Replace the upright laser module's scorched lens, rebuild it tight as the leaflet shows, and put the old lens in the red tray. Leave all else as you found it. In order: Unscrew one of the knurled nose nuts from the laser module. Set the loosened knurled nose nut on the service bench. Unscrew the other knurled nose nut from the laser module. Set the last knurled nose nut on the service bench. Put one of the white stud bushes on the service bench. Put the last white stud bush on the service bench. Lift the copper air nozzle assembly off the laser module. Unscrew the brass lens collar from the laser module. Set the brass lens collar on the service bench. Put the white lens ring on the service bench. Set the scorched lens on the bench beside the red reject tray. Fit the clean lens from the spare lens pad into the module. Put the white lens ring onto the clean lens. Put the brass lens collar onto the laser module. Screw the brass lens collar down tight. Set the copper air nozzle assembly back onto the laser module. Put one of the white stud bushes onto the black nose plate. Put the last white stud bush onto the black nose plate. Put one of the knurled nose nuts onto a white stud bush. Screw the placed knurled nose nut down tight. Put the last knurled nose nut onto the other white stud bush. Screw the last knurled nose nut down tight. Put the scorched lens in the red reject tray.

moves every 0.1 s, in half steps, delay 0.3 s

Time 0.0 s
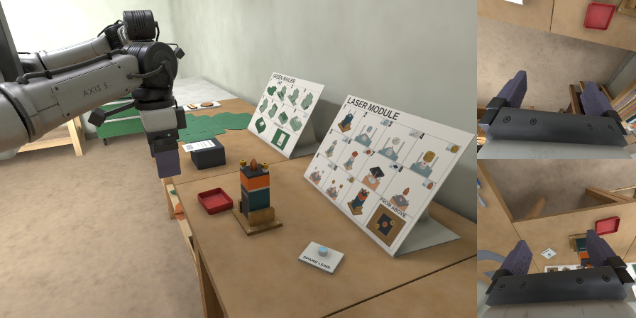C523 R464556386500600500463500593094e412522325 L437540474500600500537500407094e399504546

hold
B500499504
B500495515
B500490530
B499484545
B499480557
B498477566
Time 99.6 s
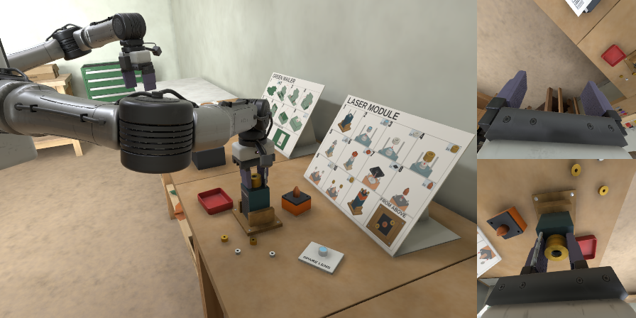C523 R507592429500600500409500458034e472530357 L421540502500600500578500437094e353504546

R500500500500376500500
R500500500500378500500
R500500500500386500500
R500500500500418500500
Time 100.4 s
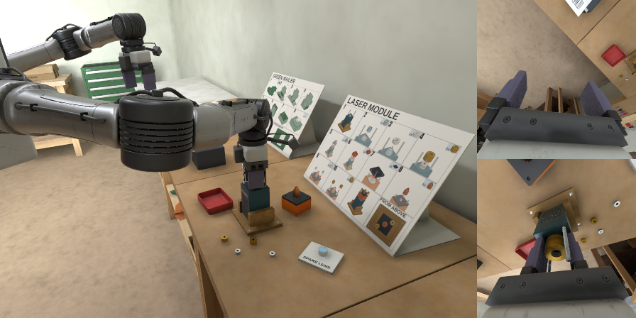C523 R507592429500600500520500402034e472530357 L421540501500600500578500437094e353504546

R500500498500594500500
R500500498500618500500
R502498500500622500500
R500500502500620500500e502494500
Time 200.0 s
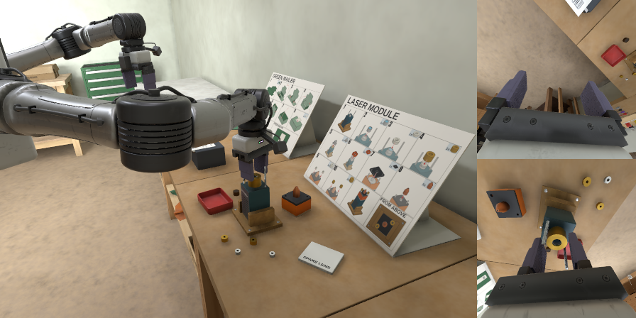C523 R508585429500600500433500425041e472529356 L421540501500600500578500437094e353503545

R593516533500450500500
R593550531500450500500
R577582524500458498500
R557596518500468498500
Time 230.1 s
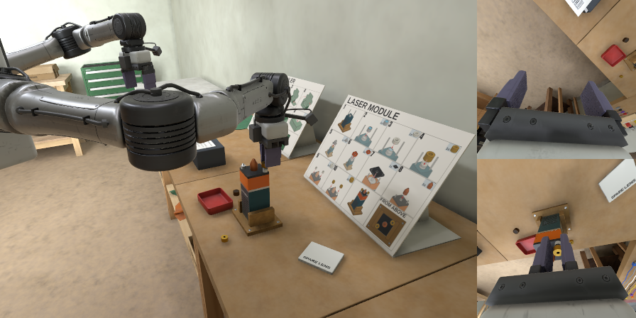C523 R518577427500600501520501402017e473529359 L421540501500600500578500437094e353503545

R491502488500620500500
R488502490500620500500
R488502492500610500500
R489502496500592502510
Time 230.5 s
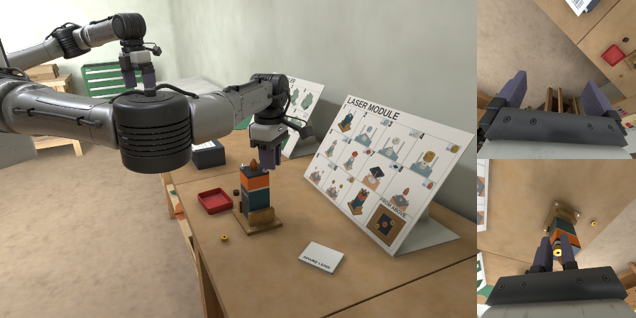C523 R517577424501600500437501422017e471529356 L421540501500600500578500437094e353503545

R493502497500560502505
R498502500498520500500
R505500503498460500500
R511498506500408500500e506494509 Le498500500
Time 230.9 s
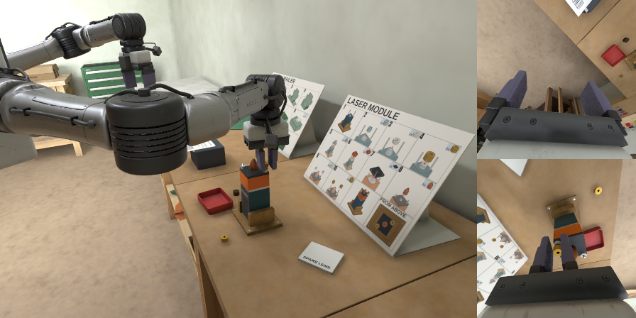C523 R515577422500600500402501478017e470528354 L421540502500600500578500437094e353503545

R514498507500384500500
R512498510500380500500
R508500510500378500500
R505500513500378500500
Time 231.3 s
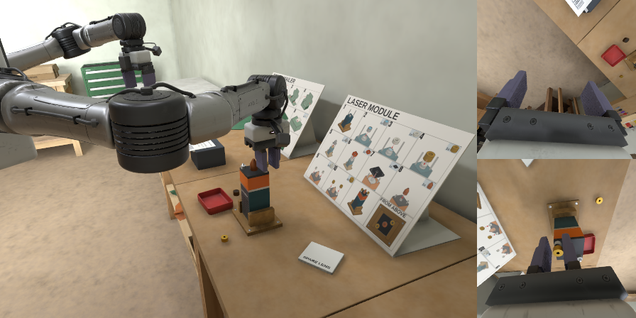C523 R516577423500600500414500449022e471528355 L421540502500600500578500437094e353503545

R503500516500380500500
R501500516500382500500
R499500513500392500500
R494500511500406500490
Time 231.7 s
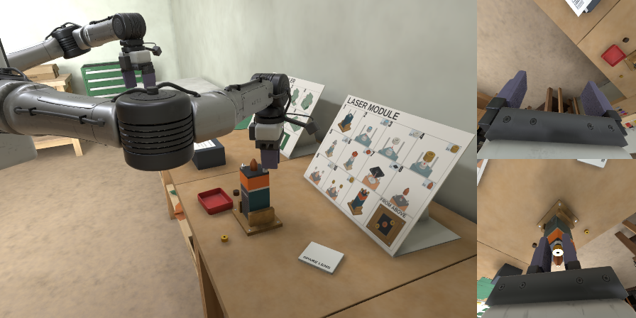C523 R518577425500600500485500401022e472529357 L421540501500600500578500437094e353503545

R495500507500440500500
R498500502500480500500
R503500493500540500500
R504500489500590500500
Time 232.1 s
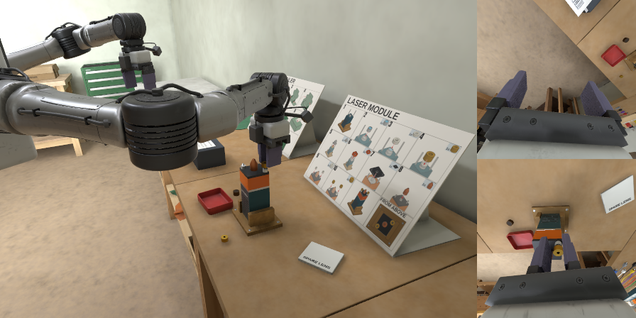C523 R517577428500600500555500416022e473529359 L421540501500600500578500437094e353503545

R503500485500616500500
R501500485500622500494e497490488
R497500484500622500500
R493500487500620500500
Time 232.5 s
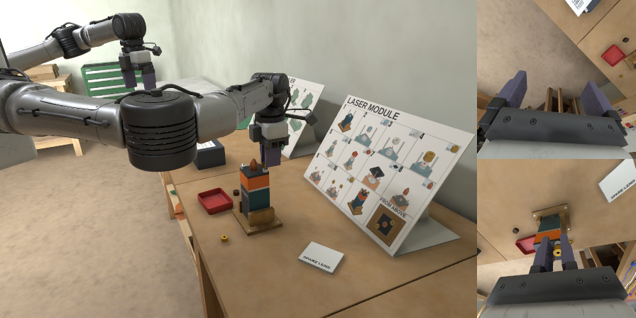C523 R518577427500600500520500402016e473530359 L421540502500600500578500437094e353503545

R491500488500620500500
R488500490500618500500
R488500492500610500500
R489500496500592500510
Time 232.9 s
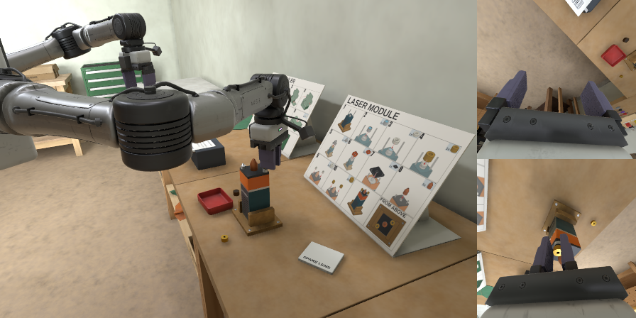C523 R517577424500600500437500422016e471528356 L421540501500600500578500437094e353503545

R493500497500560500506
R498500500500520502500
R505500503500460502500
R511500504500410500500
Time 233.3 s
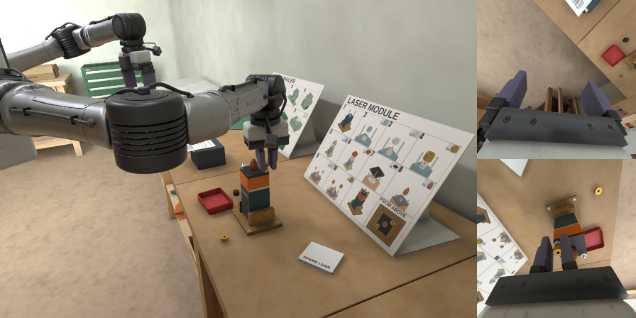C523 R515577422501600500401501484016e470528354 L421540501500600500578500437094e353503545

R512500508500384500500
R512500510500378500500
R511500512500378500500
R507500513500380498500e506500511
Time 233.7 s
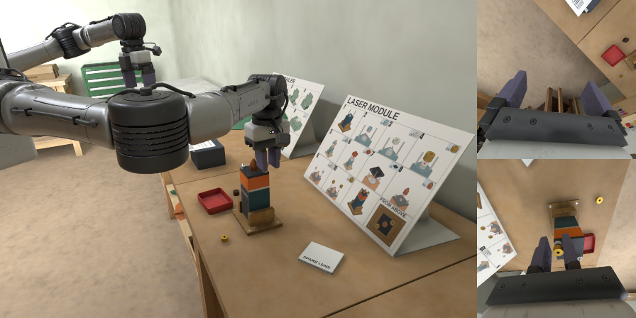C523 R516577423500600500414500449022e471528354 L421540502500600500578500437094e353503545

R503500516500380498500e506496511
R499500516500380500500
R497500513500390500500
R496500511500408500490
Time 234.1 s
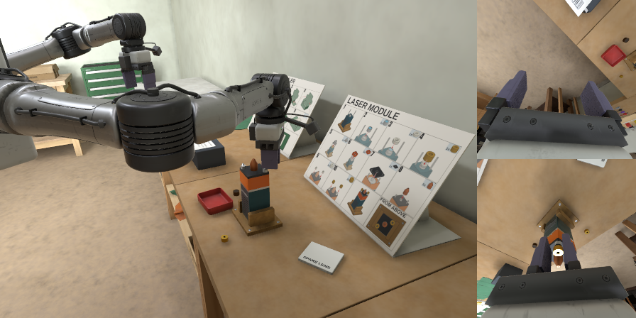C523 R518577425500600500484500401022e472529357 L421540502500600500578500437094e353503545

R497500507500442500500
R498500502500480500500
R501500494500540500500
R504500489500590500500
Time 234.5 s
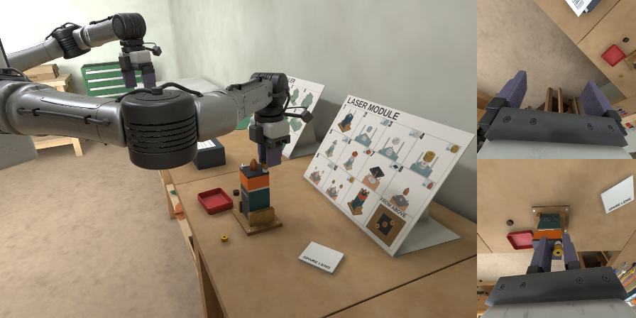C523 R517577428500600500555500416022e473529359 L421540501500600500578500437094e353503545

R503502485500616500500
R501502484500622500500
R497500484500622500493
R493500485500622500500
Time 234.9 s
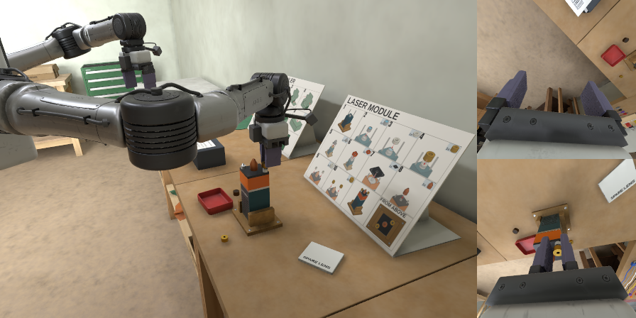C523 R518577427500600500520500402017e473529359 L421540501500600500578500437094e353503545

R489500488500620500500
R488500490500618500500
R489500494500608500500
R489500496500592500510
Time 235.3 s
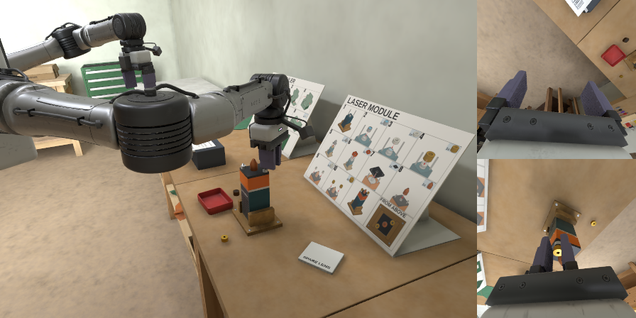C523 R517577423500600500437500423017e471529356 L421540501500600500578500437094e353503545

R492500500500560500505
R496500501500528500500
R498500500500510500500
hold
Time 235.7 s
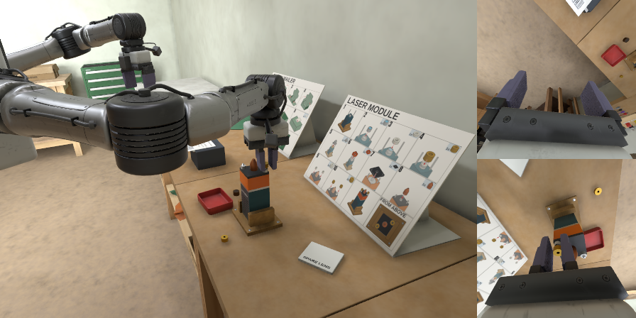C523 R515577422501600500401500484017e470528354 L421540501500600500578500437094e353503545

hold
hold
hold
hold
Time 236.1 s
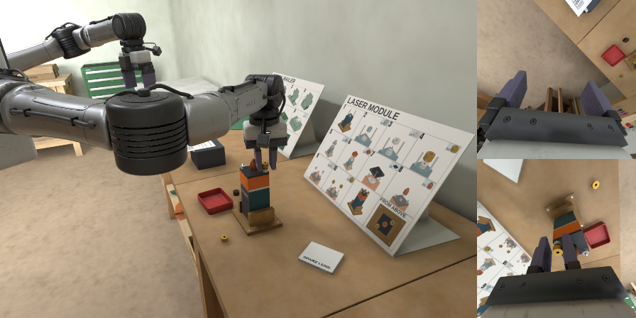C523 R514577422500600500400500492022e470528354 L421540502500600500578500437094e353503545

R507500503500450500500e505496505
R513500505500402500500
R514500509500382500500
R512502510500380500500
R508500510500378500500
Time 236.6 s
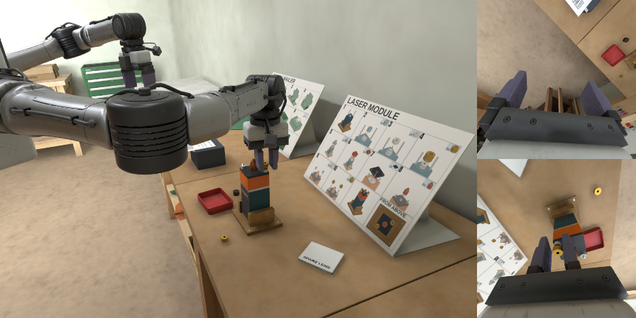C523 R515577422500600500405500468022e470528354 L421540501500600500578500437094e353503545

R505500513500378500500
R503500516500378500500e509496512
R501500516500382500500
R499498513500392500500
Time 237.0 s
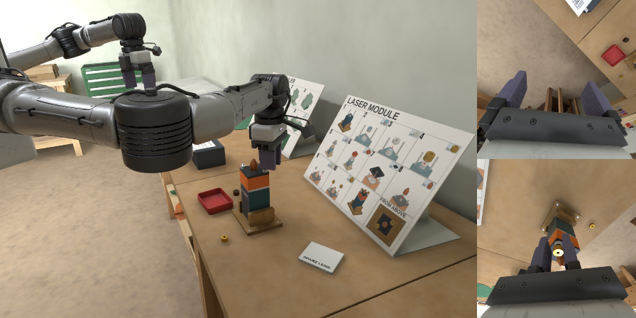C523 R518577425500600500464500407022e472529356 L421540501500600500578500437094e353503545

R496500509500408500490
R495500507500440500500
R498500502500478500500
R501500496500538500500
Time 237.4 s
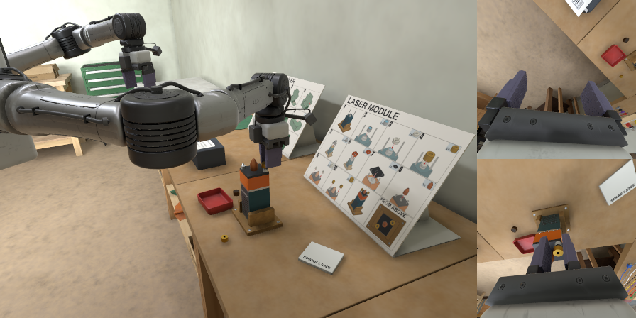C523 R518577427500600500535500406022e473529359 L421540502500600500578500437094e353503545

R506500489500592500500
R503500485500618500500
R501500485500620500500
R497500486500620500494
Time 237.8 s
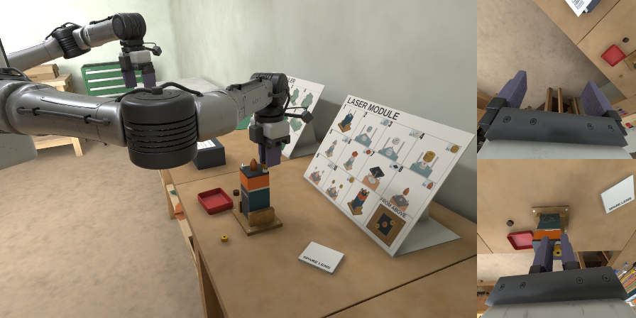C523 R518577427500600500541500409016e473529359 L421540502500600500578500437094e353503545

R495500487500622500500
R491500488500622500500
R490500490500618500500
R488500492500608500500
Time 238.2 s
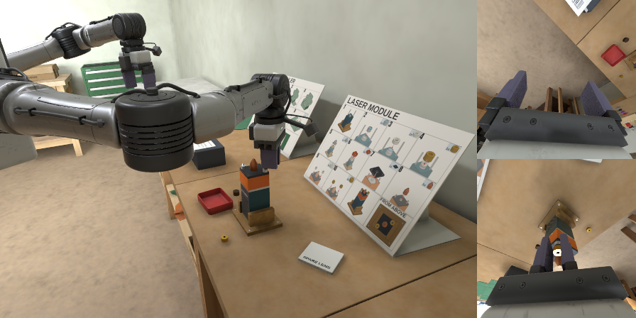C523 R518577424500600500456500410016e472529357 L421540501500600500578500437094e353503545

R489500496500592500510
R493500497500560500506
R498500500500520500500
R504500501500460500500
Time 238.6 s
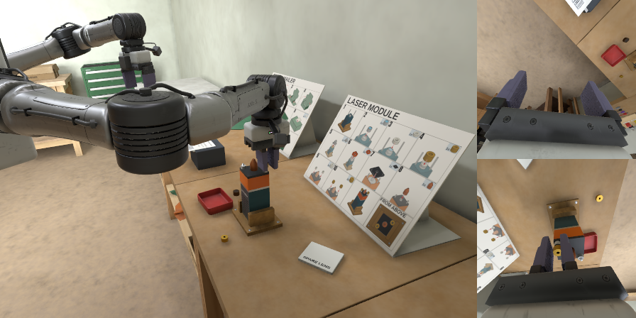C523 R516577422500600500407500463016e470528354 L421540501500600500578500437094e353503545

R511500504500410500500
R514500507500384500500e508498510
R513500512500380500500e509496514
R509500512500380500500
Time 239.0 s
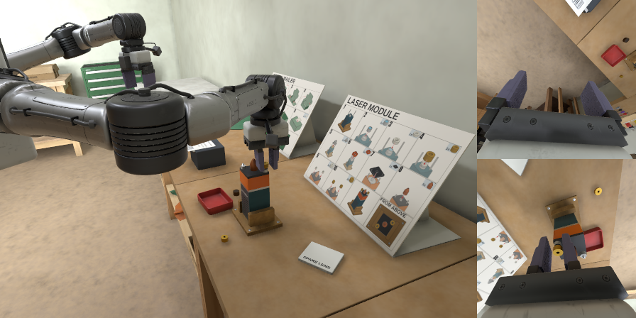C523 R515577422500600500405500468022e470528354 L421540501500600500578500437094e353503545

R505500513500378500500
R503500514500378500500
R501500514500380500500
R497500515500392500500
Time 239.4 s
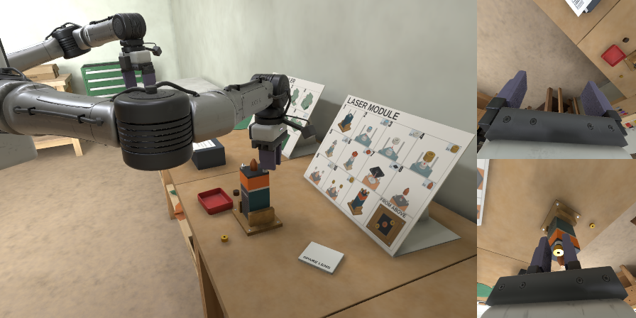C523 R518578425500600500463500407022e472528356 L421540502500600500578500437094e353503545

R497500513500408500490
R497500507500440500500
R498500500500480500500
R501500494500540500500
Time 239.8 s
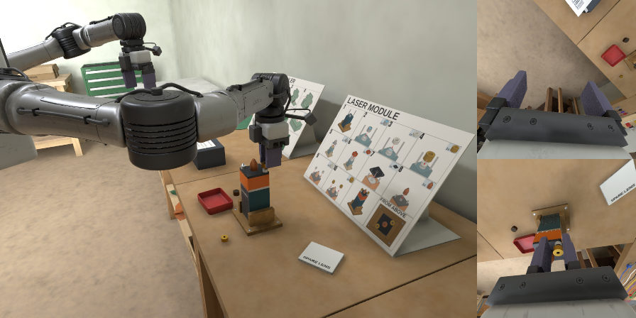C523 R518577428500600500543500410022e473529359 L421540502500600500578500437094e353503545

R504500489500592500500
R503500485500618500500
R499500484500622500493
R495500485500620500500
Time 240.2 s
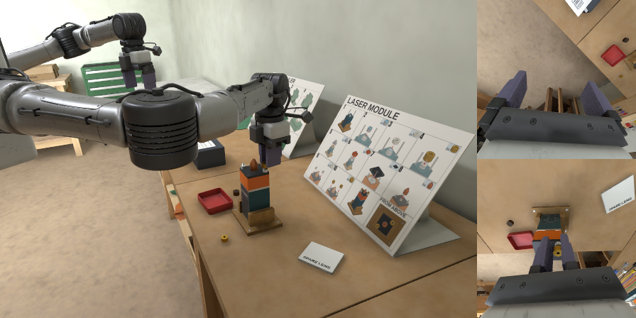C523 R518577427500600500541500409017e473529359 L421540502500600500578500437094e353503545

R493500485500620500500
R489500488500620500500
R488500490500620500500
R487500495500610500500
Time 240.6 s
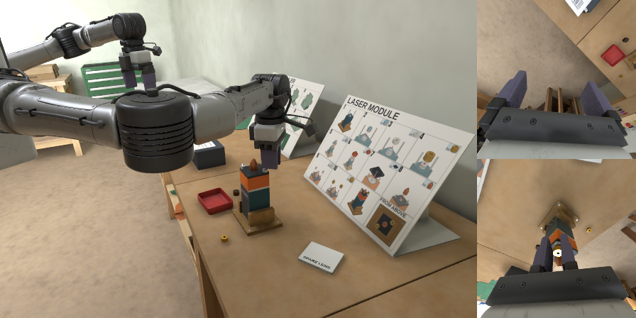C523 R518578424500600500456500410017e472529357 L421540501500600500578500437094e353503545

R487500497500592500510
R492500500500558500505
R498500500500520500500
R505500503500460500500e503494503
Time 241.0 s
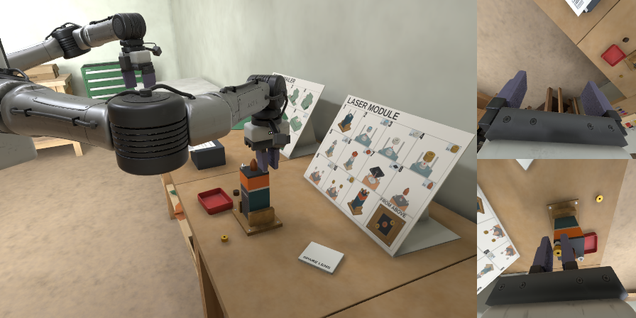C523 R515578422501600500404500472017e470529354 L421540501500600500578500437094e353503545

R511500506500410500500
R514500509500384500500
R512502510500380500500
R508500510500378500500
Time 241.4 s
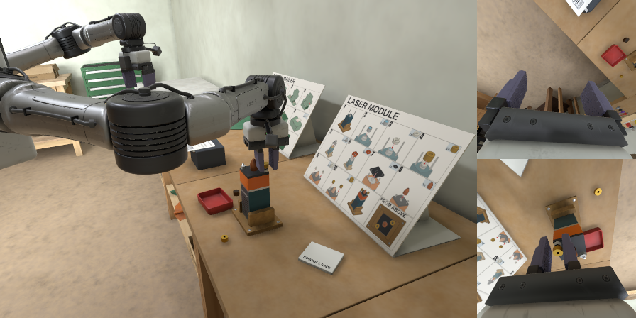C523 R515577422501600500405500468022e470528354 L421540502500600500578500437094e353503545

R505498513500378500500
R503500516500378500500e509500512
R501500514500382500500e506496511
R499498513500392500500
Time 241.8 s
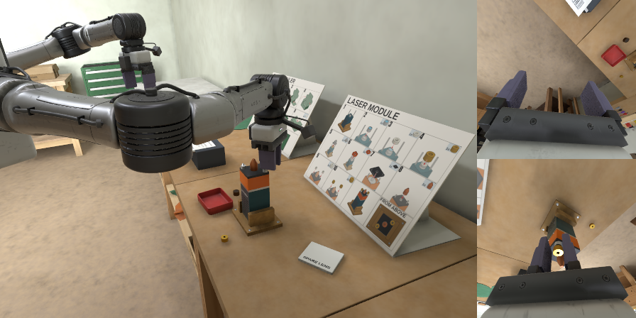C523 R518578425500600500464500407022e472529356 L421540501500600500578500437094e353503546

R496500511500408500490
R496502509500440500500
R497500503500472500500
R500500500500490500500
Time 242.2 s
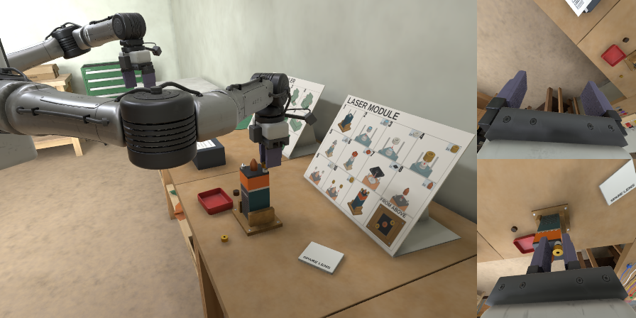C523 R518577427500600500543500410022e473529359 L421540501500600500578500437094e353503545

hold
R500500500
hold
R500500500500502500493
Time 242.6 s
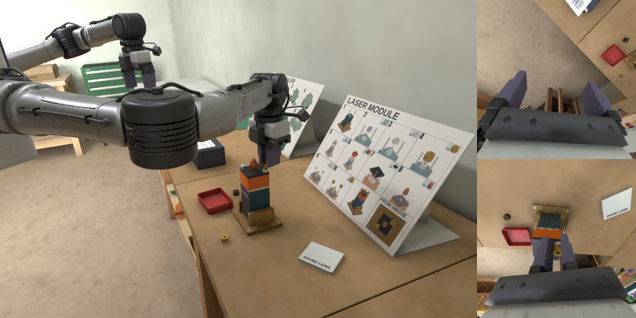C523 R517578428500600500561500421017e473529359 L421540501500600500578500437094e353503545

hold
R500500500500500500504
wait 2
R503500495500548500500
R506500489500598500500
R503500485500620500500
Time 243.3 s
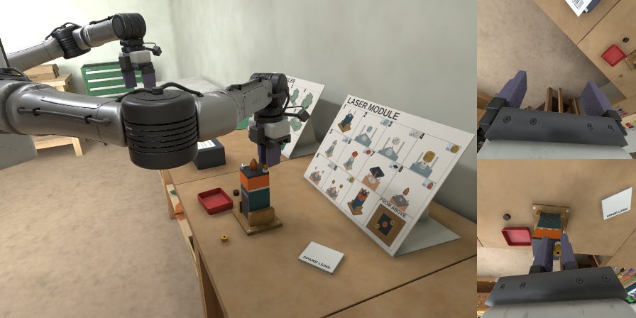C523 R517578428500600500560500420017e473529359 L421540502500600500578500437094e353503545

R501500484500620500500
R497500484500620500500
R493500487500622500500
R491500488500622500500
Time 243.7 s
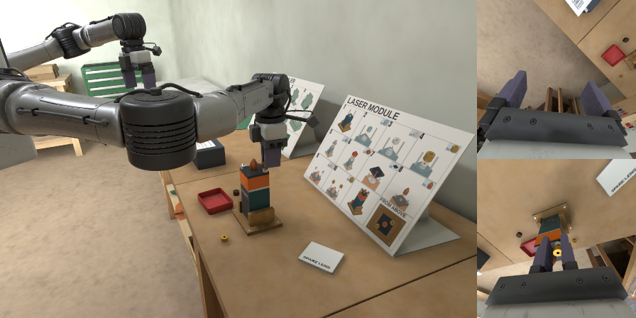C523 R518578426500600500509500400017e472529358 L421540501500600500578500437094e353503545

R488500490500618500500
R489500494500608500500
R489500496500592500510
R492500500500560502505
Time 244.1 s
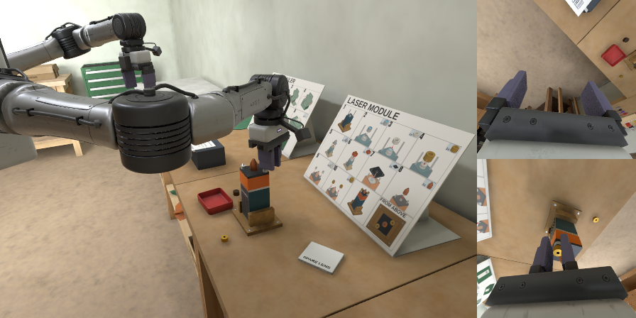C523 R517578423501600500429500430017e471529355 L421540501500600500578500437094e353503545

R498500500500520502500
R505500503500460500500
R511500506500410500500e506496507
R514500507500384500500
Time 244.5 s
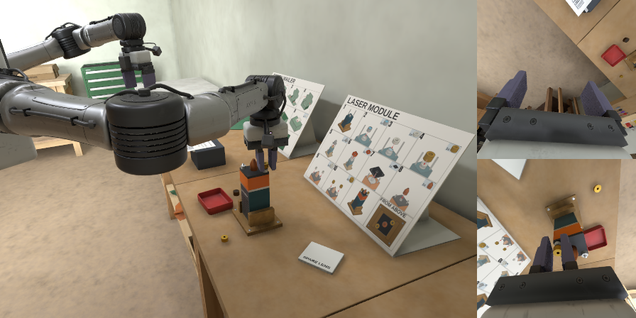C523 R515578422501600500401501484017e470528354 L421540501500600500578500437094e353503545

R512498510500380500500
R508502510500380500500
R505500513500378500500
R503500516500378500500
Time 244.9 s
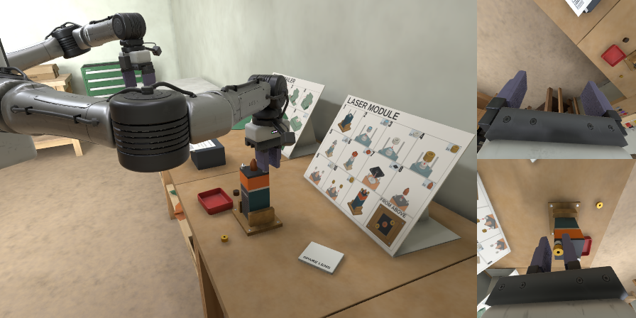C523 R517577423500600500420500440022e471528355 L421540502500600500578500437094e353503545

R501500516500380500500
R499500513500392500500
R496500511500408500490e503496503
R495500507500440500500
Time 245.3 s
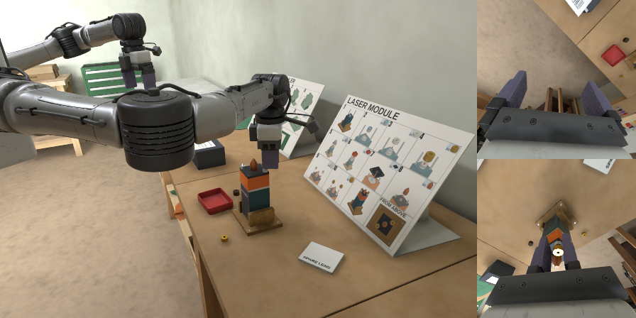C523 R518578426500600500496500400022e472529358 L421540502500600500578500437094e353503545

R498498502500480500500
R503500493500540500500
R504500489500590500500
R503500485500616500500
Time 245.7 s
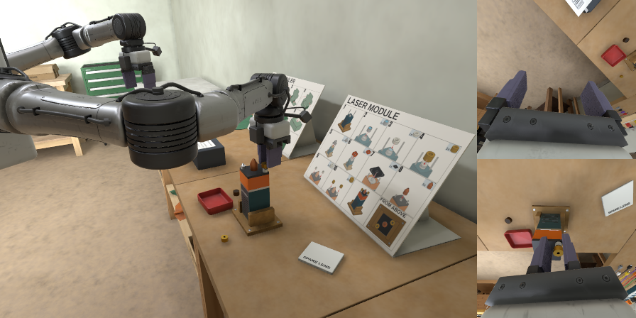C523 R517578428500600500557500418018e473529360 L421540502500600500578500437094e353503545

R501500485500622500494
R497500484500622500500
R493500487500620500500
R491500488500620500500
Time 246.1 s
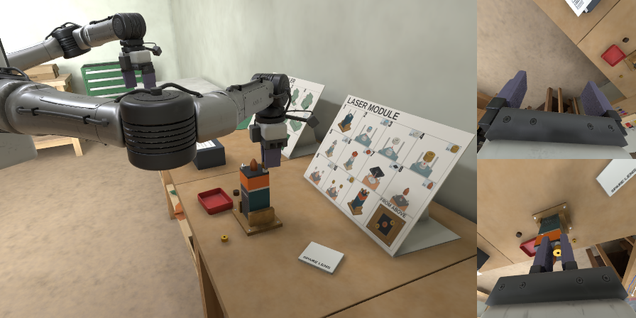C523 R518578426500600500509500400016e473529358 L421540501500600500578500437094e353503545

R488500490500618500500
R489500494500610500500
R489500496500594500510
R492500500500560500506
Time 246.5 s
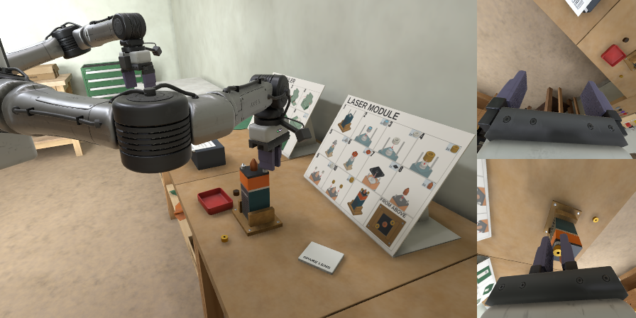C523 R517578423500600500429500429016e471529355 L421540501500600500578500437094e353503545

R498500500500520500500
R504500501500460500500
R511500504500408500500
R514500507500384500500e508498510
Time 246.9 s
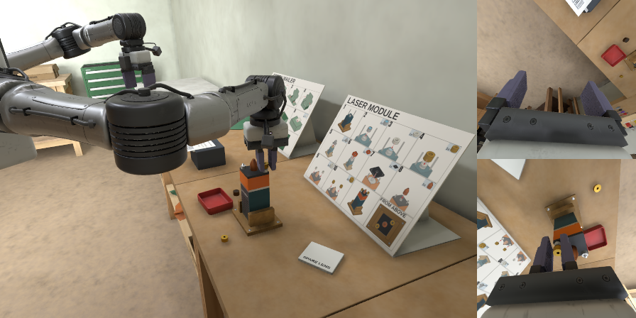C523 R515578422500600500401500484016e470528354 L421540501500600500578500437094e353503545

R512500510500380500500e509496512
R511498512500380500500
R505500513500378500500
R501500516500378500500
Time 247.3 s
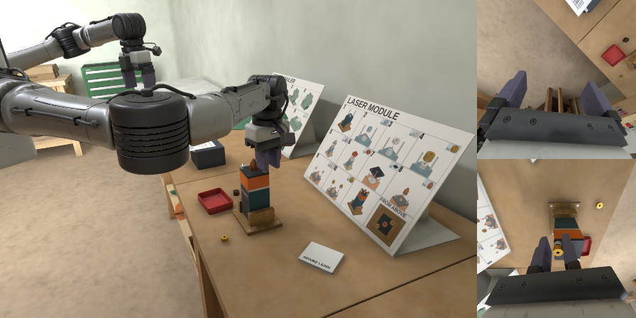C523 R516578423500600500420500440022e471528355 L421540502500600500578500437094e353503545

R501500514500382500500
R499500513500392500500
R496500511500408500490
R495500507500440500500
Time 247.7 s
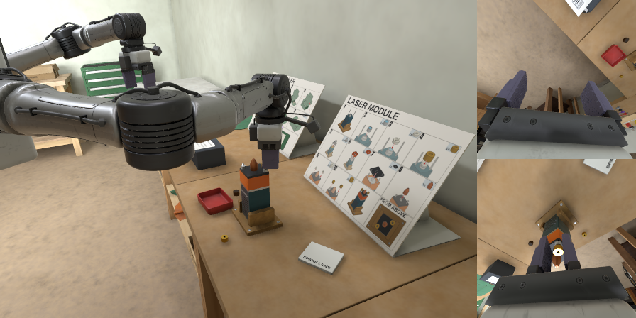C523 R518578426500600500496500400022e472529358 L421540502500600500578500437094e353503545

R498500502500478500500
R503500495500540500500
R506500489500592500500
R503502485500616500500
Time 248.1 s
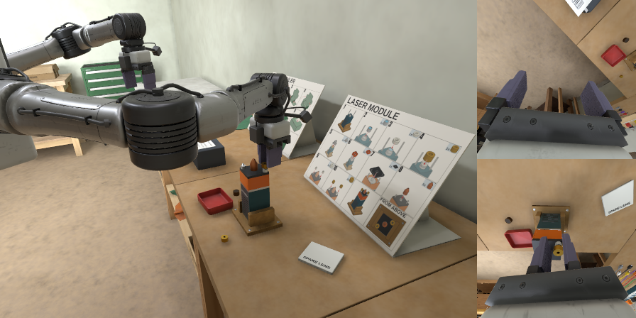C523 R517578428500600500557500418022e473529359 L421540502500600500578500437094e353503545

R501500484500620500500
R497502484500620500493
R493502487500620500500
R489500488500622500500
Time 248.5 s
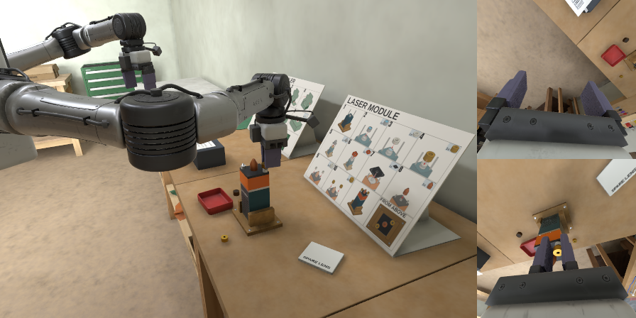C523 R518578426500600500509500400017e472529358 L421540501500600500578500437094e353503545

R488500490500620500500e496492489
R487500495498608500500e497490488
R489502496500592500510
R492502500500560500505
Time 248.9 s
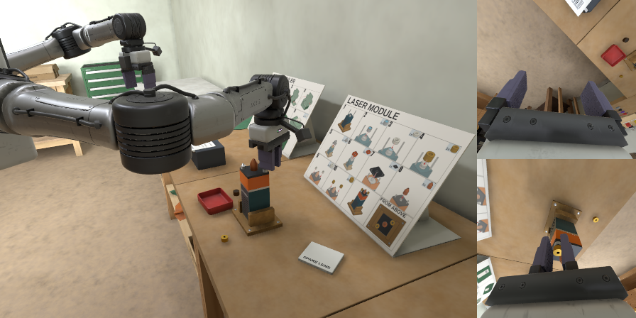C523 R517578423500600501429501430017e471529355 L421540501500600500578500437094e353503545

R496502501500528502500
R498500500500508502500
R500500500500502500500
hold
